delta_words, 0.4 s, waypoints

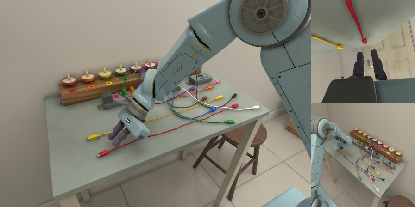R -110 407 385, -63 65 -42, 56 0 -83, 18. Base. Camera 1244, 1 60 80, 100 -2 0

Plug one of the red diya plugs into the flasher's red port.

R left 25 down 29 near 16 tipaway 0 B500500500
